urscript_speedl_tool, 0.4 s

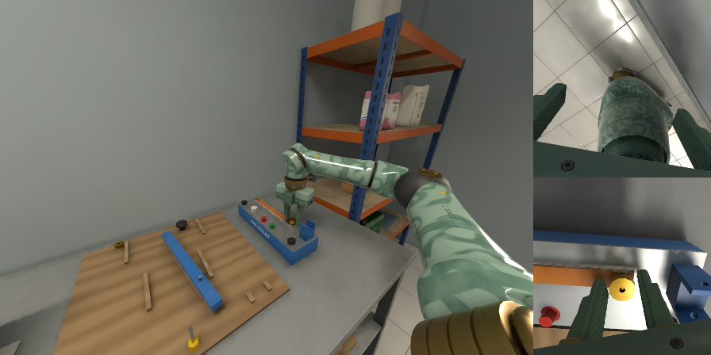R 87 339 508, -1 100 1, 79 1 -61, 31. L -368 359 -223, 6 100 -5, 25 3 97, 110. Base. Head -46 20. Camera 422, 0 35 94, 100 0 0

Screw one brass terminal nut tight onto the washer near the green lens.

speedl(in_tool([-0.002, 0.000, -0.001, 0.00, 0.00, -0.01]), a=5) # right
rq_move(248) # right
speedl(in_tool([0.000, 0.000, 0.000, 0.00, 0.00, 0.00]), a=5) # left
rq_move(0) # left
set_base([0.000, 0.000, 0.000])
set_head([0.00, 0.00])
